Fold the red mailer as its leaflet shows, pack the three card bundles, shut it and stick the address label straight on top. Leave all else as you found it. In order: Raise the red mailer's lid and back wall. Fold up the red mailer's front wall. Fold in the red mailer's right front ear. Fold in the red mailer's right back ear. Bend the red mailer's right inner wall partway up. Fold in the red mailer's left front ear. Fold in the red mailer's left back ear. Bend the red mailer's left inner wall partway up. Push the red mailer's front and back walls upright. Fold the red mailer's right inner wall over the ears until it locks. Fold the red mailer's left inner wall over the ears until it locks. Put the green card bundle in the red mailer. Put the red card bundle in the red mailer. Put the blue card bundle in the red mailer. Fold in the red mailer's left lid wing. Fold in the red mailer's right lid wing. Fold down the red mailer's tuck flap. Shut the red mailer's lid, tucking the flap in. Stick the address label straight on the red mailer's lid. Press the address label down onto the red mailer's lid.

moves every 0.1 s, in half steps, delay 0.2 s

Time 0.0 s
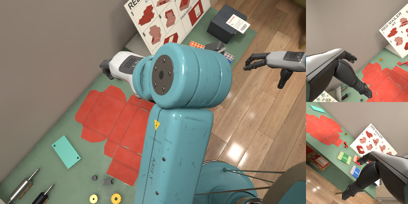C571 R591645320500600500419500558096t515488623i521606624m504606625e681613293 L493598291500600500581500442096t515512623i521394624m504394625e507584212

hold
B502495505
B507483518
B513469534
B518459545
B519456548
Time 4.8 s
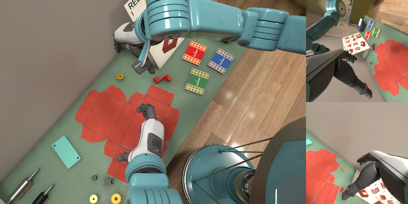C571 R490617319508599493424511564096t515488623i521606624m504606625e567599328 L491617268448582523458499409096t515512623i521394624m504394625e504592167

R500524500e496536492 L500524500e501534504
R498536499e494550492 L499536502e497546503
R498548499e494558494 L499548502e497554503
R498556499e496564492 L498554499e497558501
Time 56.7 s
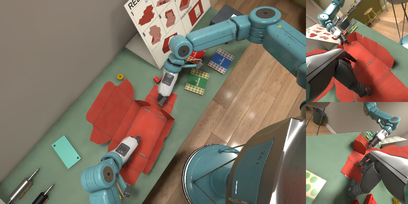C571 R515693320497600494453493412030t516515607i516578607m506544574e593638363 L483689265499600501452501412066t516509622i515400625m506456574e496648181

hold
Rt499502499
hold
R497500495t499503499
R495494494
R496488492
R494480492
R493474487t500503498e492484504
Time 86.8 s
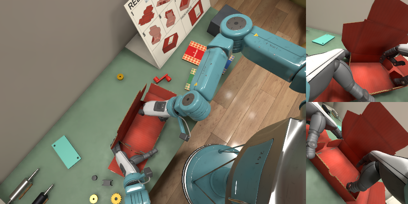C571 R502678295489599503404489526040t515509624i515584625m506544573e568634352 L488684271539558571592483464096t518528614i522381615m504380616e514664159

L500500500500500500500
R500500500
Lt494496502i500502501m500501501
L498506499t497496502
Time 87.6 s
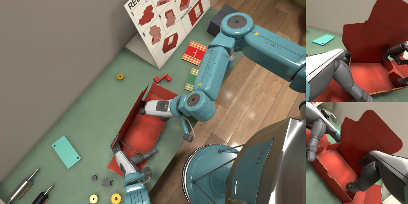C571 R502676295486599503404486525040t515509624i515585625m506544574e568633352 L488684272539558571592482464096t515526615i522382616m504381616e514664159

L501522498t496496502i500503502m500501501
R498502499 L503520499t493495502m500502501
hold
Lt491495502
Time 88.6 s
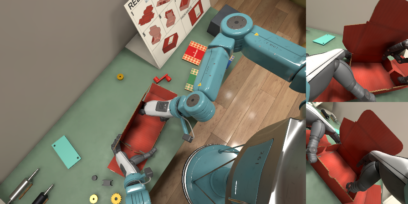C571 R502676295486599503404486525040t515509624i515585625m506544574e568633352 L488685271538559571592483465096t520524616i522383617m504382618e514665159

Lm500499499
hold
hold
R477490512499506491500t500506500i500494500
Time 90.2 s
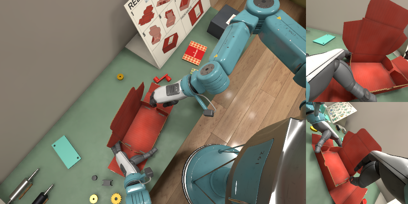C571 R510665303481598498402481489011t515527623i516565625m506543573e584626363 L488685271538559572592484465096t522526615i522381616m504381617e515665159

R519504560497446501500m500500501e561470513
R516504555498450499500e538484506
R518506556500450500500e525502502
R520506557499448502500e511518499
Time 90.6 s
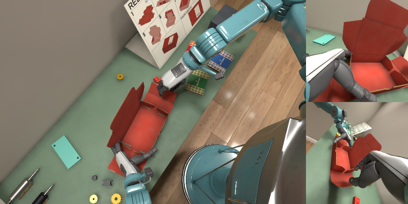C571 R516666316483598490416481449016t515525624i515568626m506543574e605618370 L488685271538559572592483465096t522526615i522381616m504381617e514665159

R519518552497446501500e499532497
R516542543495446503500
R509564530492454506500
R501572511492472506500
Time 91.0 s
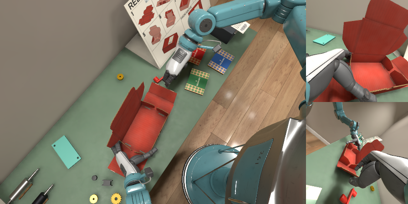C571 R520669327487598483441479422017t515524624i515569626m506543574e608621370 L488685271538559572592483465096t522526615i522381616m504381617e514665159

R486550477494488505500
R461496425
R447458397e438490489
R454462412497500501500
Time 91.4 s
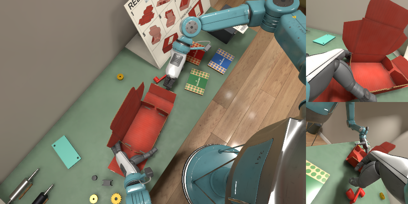C571 R519681326488596476456473414017t515524624i515569626m506543574e603630368 L488685271538559572592483465096t522526615i522381616m504381617e514665159

R468484442490502505500
R477504455485502508500i500501500
R479512460485500508500
R482518469490500505500
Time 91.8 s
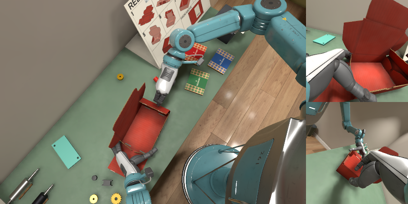C571 R510674309485595472456468416016t515524624i515568625m506543574e592630366 L488685271538559572592483465096t522526615i522381617m504381617e515665159

R488520479497500501500i500503500
R491522482510500495500
R493520487523500488500i499502500
R494518492528500486500e463462497
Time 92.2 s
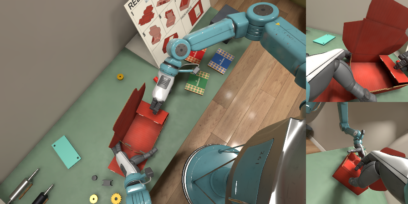C571 R507677303483593466458462418017t515524624i515569625m506543574e589634363 L488685271538559572592483465096t522526615i522382617m504381617e515665159

R496516499528500486500
R494516500528500486500
R494512500523500488500
R496508501513500493500
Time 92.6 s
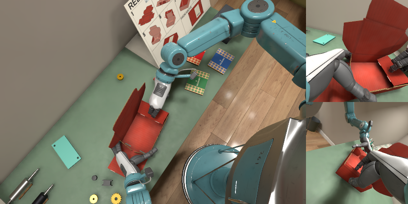C571 R506681302493599486455484412017t515524624i515570625m506543574e582628362 L488685271538559572592483465096t522526615i522382617m504381617e514665159

hold
hold
hold
R498504508495498503500t500504500i500501500
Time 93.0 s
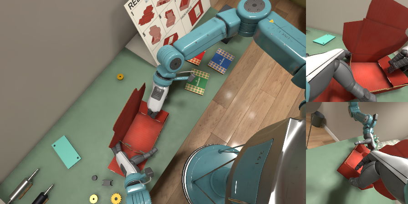C571 R506682302497600494454493411017t515524624i515570625m506543574e578625361 L488685271538559572592484465096t522526615i522382617m504381617e514665159

R498506514490496505500t500505500
R501506515490498505500
R503504511t500504500
R501502509497500501500t500504500i500499500
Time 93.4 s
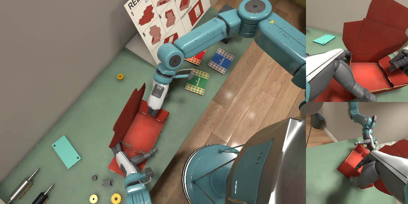C571 R506683303495599489456488411015t515528624i515571625m506543574e579627361 L488685271538559572592483465096t522526615i522382617m504381617e514665159

R502504507i500499500
Rt499503500i500499500
Rt499503500
Rt500503500
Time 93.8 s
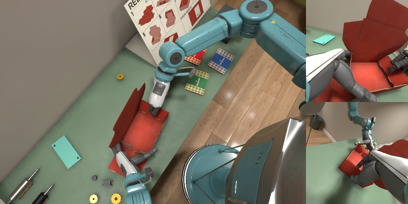C571 R506683305494599487456486411012t516532624i515574626m506543574e581629362 L488685271538559572592483465096t522526615i522382617m504381617e514665159

Rt500503500
Rt500503500
Rt500503500
Rt500503500
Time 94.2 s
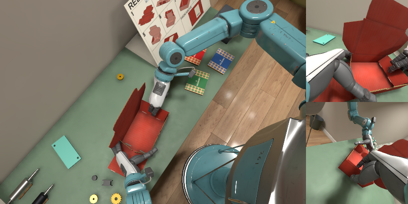C571 R507683305494599487456486411009t515535624i515574626m506543574e582629362 L488685271538559572592484465096t522526615i522382617m504381617e514665159

Rt500503500
Rt500503500
Rt500503500
Rt500503500
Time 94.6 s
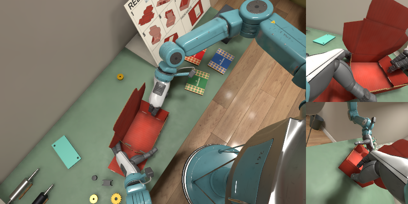C571 R507683305494599487456486411005t515538624i515574626m506543574e582629362 L488685271538559572592483465096t522526615i522382617m504381617e514665159

Rt500503500
Rt500503499i501493499
Rt501508496i502487497m500500497
Rt501513494i502482496
Rt501513494i501485496m500500497
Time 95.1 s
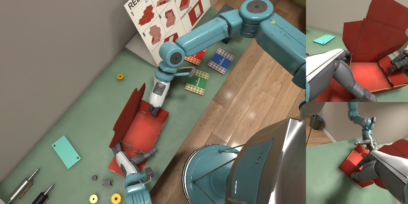C571 R507683305494599487456486411002t515541625i515574626m506543574e582629362 L488685271538559572592483465096t522526615i522382617m504381617e514665159

Ri501489497m500500497
Rm500500497
Rm500500497
Rm500500497
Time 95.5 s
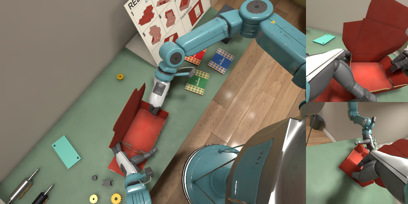C571 R507684305494599488456486411000t516544623i515567624m506544571e582629362 L488685271538559572592483465096t522526615i522382617m504381617e514665159

hold
Rm500500497
hold
Rm500500497
hold
L500500500500500500500
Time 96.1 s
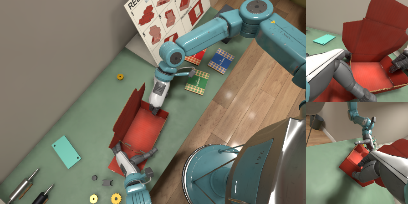C571 R507684305494599487456486411000t515545622i516567624m506544565e582629362 L488685271538559572592483465096t522526615i522382617m504381617e514665159

Rm500501499
hold
L500506500
hold
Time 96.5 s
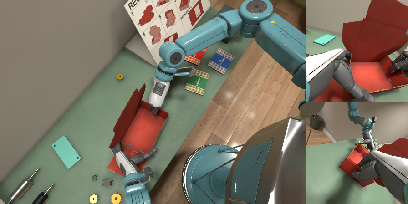C571 R506684305494599487456486411000t516545622i516567624m506544563e582629362 L488684271538559571592483465096t518525615i521382617m504381617e514665159

L500500500500500500500
hold
hold
Rt502509497i501489498
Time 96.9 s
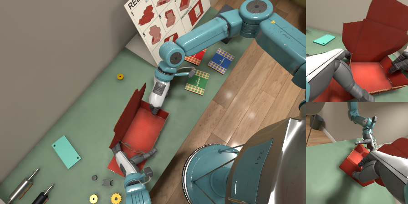C571 R506684305494599487456486411000t516545622i516567624m506545563e582628362 L488684271538559572592482465096t516525615i521382617m504381617e514665159

Rt501508497i501490498 Lt499500500
R497502497503500499500t501504499i501496499
R494504492507500498500t500500499i500501500 Lt500501500i500499500
R495508490t500499500 Lt500501499i500499499m500499499
R498514493503500499500t500501499 Lt498502499i500498499m500498499
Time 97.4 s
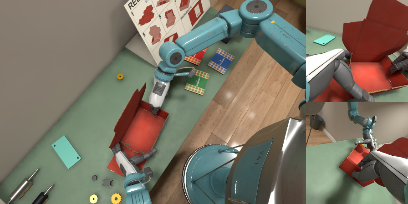C571 R506684305494599488456487411000t516545623i516567625m506545563e581628362 L488684271538559572592483465096t516525615i521382617m504381617e514665159

R499518497 Li501499499
R501522498 Lt498502498
R501526498t500503499
R501530498
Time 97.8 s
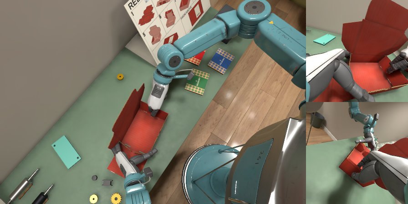C571 R506685304495599491456489411000t516542623i515568625m506545563e579628361 L488684271538558572592482466096t517527614i520379615m504380616e514665159

R501534498t500504499i500500499 Li502501500
R503538499t500505499m500499502 Lt499503498i503501500
R502540501t499506499 Lt500503498
Rt499495501i500501501m500498514 Lt499504497
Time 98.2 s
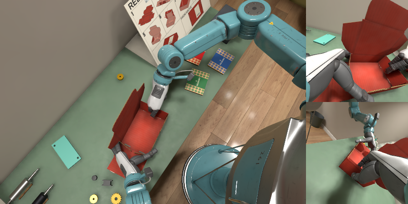C571 R505685304494599490456489411001t516541623i516568625m506545561e580629361 L488684271538558572592482466096t516526615i520379615m504380616e514665159

R502532501t499494501i499500501 Lt499504497
R504520501t499495501 Li502501501
R504506501t500497501i500497501
R502492501t500498501i500497501 Lt499498501i501501500m500501500
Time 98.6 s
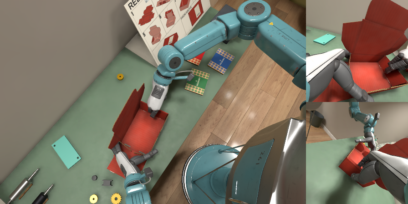C571 R505686303493599491456488411003t515537624i515569625m507543564e579629361 L488684271538558572592482466096t515528613i521379614m504380616e514665159

R501490498t500494500i500496500m499501503 Lt499493505i500502501m500502501
R501494498m499501503 Lt499494504i500503501
hold
Ri500498500m500501502 Li500502501
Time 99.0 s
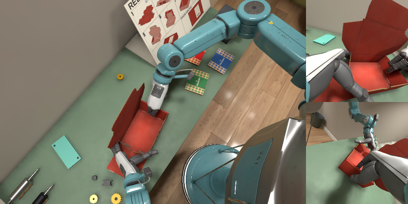C571 R505684304495599491456489411006t515533625i515567626m507543573e579628361 L488684271539558572592482465096t516531612i521380615m504380617e514665159

Lt499498501i500502502m500502501
Lt499498501i500503502
Rt500503500 Lt498498501m500502501
R501498503497500501500t500504500 L500502500t498498501m500502501
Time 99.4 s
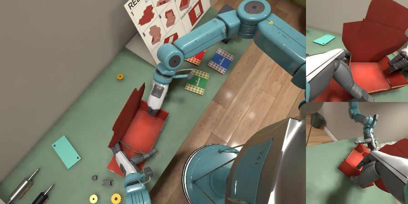C571 R506684304495599491456489411010t515529624i515566626m506543574e579628361 L488684271538559572592483465096t517526615i521382616m504382617e514665159

Rt500504500 Lt498499500i500501501
R503500505496500501500t500504500 Lt498501500m500501501
R504502508495500503500t500504500i500499499
R503502509 Li500499500
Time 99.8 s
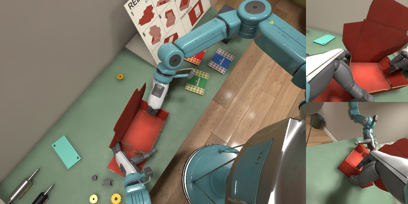C571 R506683304495599490456488411007t515532624i515565626m506544575e580628361 L488684271538559572592483465096t517524616i521384617m504383618e514665159

Rt500503500
Rt500503500i500499500 Lt498500499
R499502502t500503500 Lm500499500
Rt500503500 Lt498501499
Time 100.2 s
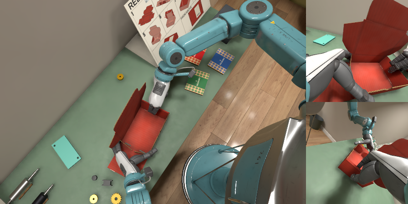C571 R506683305493599487456486411004t515536624i515566625m506544575e582629362 L488684271538559572592483465096t517526615i521382617m504383619e514665159

Rt500503500i500499500
Rt500503500
Rt500503500
Rt500501499i501494499m500500499
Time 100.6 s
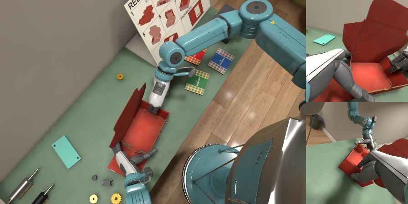C571 R506684305493599487456486411001t515539624i515567626m506544575e582629362 L488684271538559572592483465096t517526615i521382617m504383619e514665159

Rt501507497i502489497m500500497
Rt501512495i502484495
Rt501513495i502486496m500500497
Rm500500497
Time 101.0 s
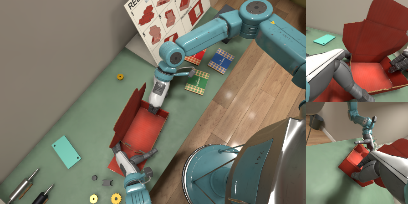C571 R506684305493599487456486411000t516542624i516564625m506544574e582629362 L488684271538559572592483465096t517527614i521382617m504383619e514665159

Rm500500497
Rt501512495i502489496m500500497
Rm500500497
Rm500500497
hold
Ri501488496m500500497
hold
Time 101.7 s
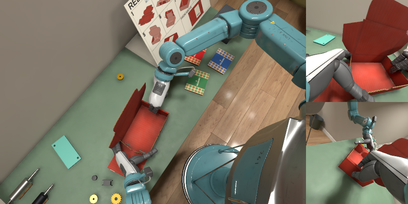C571 R506684305493599487456486411000t516545623i516560625m506544567e582629362 L488684271538559572592483465096t517527614i521382617m504383619e514665159

hold
R499502497t501509497i501490497m500501498
R499506496t501506498i501493498 Lt499500500
R499510497t501505499i501495499 Lt500501499i500499499
R499512497t501504499i501497499 Lt500502499i500498499m500498499
R501514498t500503499i500498499 Lt500503498i501497498m500497498
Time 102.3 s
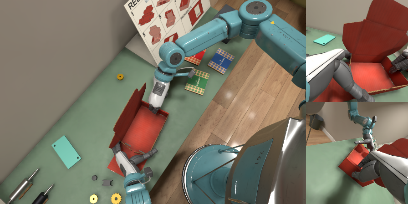C571 R506684305493599487456486411000t516544623i516560625m506545563e582630362 L488684271538559572592483465096t517527614i521382617m504383619e514665159

R501518498t500502499m500499501e496500499 Lt500505497i501497498m500496497
R501522498i500499500m500499502 Lt499504497i501497497m500497497
R499522497t501501500 Li501497497
R499522496m500500503 Lt499501498
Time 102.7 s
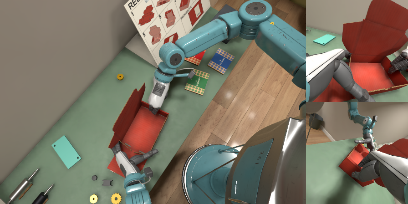C571 R506685305493599487456485411000t516544623i516561624m507545563e581630362 L488684271538558572592482465096t518531612i521379615m504380617e514665159

R501522496t500501500i500498500
R501522498
Rm500500503 Lt498497502i500501500m500501500
Rm500499504 Lt498496503i500502501
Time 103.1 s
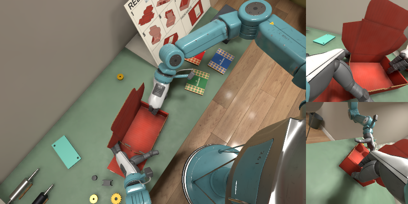C571 R506686304492599487456485411000t516542624i516561625m507544564e581630361 L488684271538558572592482465096t517534609i521376612m504378615e514665159

hold
Lt499496503i501502501
Lt499496503i501502501m500501501
L499502502
L503506509496494501500t499497502
L507508513490490499500t499497502
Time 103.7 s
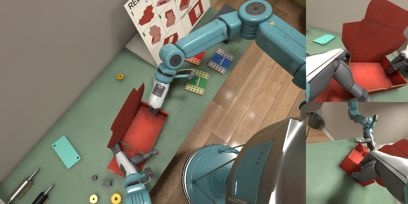C571 R506686304492599487456485411000t516542624i516561625m507543564e581630361 L488684271538558572592482465096t516531611i520379613m504379615e514665159

L493500489496496501500t499498501i501500500
L478488457505506506500t500499500
L459478424512514510500i500499500
L450472407513522512500t500502499i500497498m500496497
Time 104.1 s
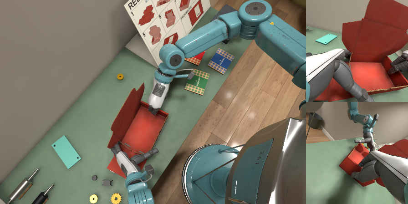C571 R506686304492599487456485411000t516542624i516561625m507543565e581630361 L488684271536561571593480469096t516529613i521379613m504380616e514666160

L454470418510532520500
L470476449505534523500i500498499e485436460
L486490479502520513500e490468486
hold
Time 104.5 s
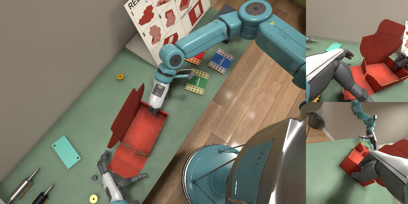C571 R506686304492599487456485411000t516542624i516561625m507543565e581630361 L479678253542560568587495451096t516530612i521377612m504376614e513652144

hold
hold
R497502501500500500500 L497502501
hold
Ri500497499
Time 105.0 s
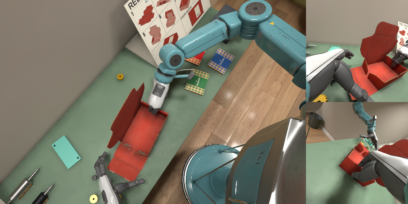C571 R506686304492599487456485411000t516542624i516561625m507543565e581630361 L478677251543561566584499446096t516531612i521376612m504376613e512648142

hold
hold
R505514497501500496500t500503499i501495499m500500502 L498494493501506504500
R508522496502500494500t501510497i502489497m500501501 L495488488501516511500
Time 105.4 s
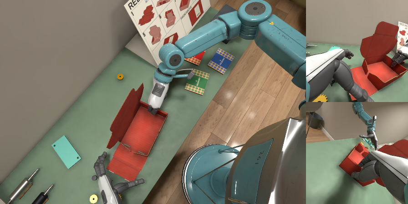C571 R505685304491599487456484411000t516543624i515561625m507543567e581630361 L478677251544561566584498446096t516531612i521376612m504376613e512648142

R509524497502498494500t502517493i503483493m500501500 L493484487501532523500
Rt502517493i503483493m500501499 L495484488499548535500
Rt502516494i503484494m500500498 L497484489497558541500
L497484489497558543500
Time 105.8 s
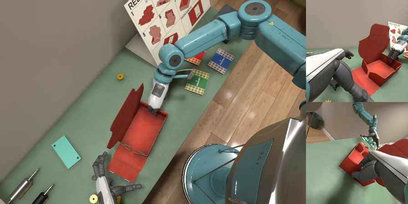C571 R505686304492599487456485411000t516544623i516560625m507544566e581630361 L478675249546565561577506436096t516531612i521376612m504376613e511647142

L497486489497556543500
Rt502515494i502485495m500500499 L499488489496552541500
Rt501514494i501486495 L499492491497542530500
Ri501487496 L499494496498528520500
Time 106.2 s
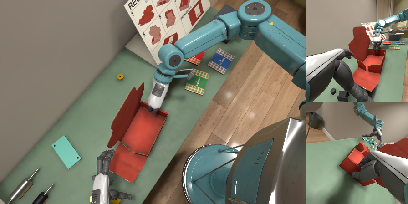C571 R505686304492599488456486411000t516544624i517559625m507545563e581630361 L477672245543582538535524409096t516531612i521376612m504376613e507648148

Rt501512495i501488496 L499496497499514510500
Ri502489496
Rt502511496
Ri502490496
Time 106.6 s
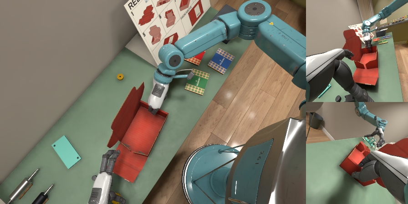C571 R505686304493599488456486411000t515543623i516559625m507546563e581630361 L477671244538588530515526405096t516531612i521376612m504376613e504647152

Rt502513495i502488496
Lt500498501i499502502m500507503
Lt502493505i497508506m499536504
Lt498487509i495515510m500568485
Lt500484509i495515509m502569466
Lt500488506i497512506m503545462
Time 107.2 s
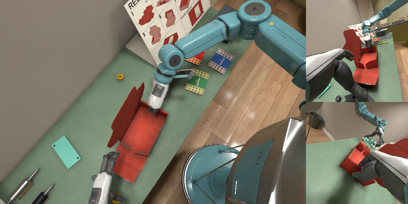C571 R505686304493599488456486411000t515543623i516559625m507546563e581630361 L477671244538587530515526405096t516527615i519380616m504397618e504647152

Lt501493503i499506503m502517474
hold
Lt499499501m500501494
hold
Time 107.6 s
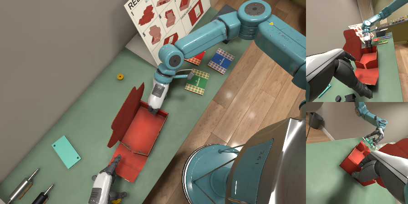C571 R505686304493599488456486411000t515543623i516559625m507546563e581630361 L477671244538587530515526405073t516513623i515394623m506456579e504647152

Rt502515494i503486495 L497502501499502502500t500497501i500503501
L499504504501508509500t500491502i500508502
Ri502485495 L498504508503516518500t500486501i500511501
L496506511505528531500i500513501
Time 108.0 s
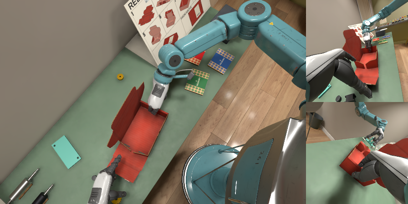C571 R505686304493599488456486411000t515543623i516559625m507546563e581630361 L477671244537588529514526404070t515512623i515396624m506456574e504647152

L496512513506536540500t500490500i500512500
L495520515510540543500t500499500i500503500
Rt501514494i502487495 L496528513513540540500t500489500i500511500m500500498
Rt501513495i502488496 L497542510516526524500t500495500i500503500m501500500
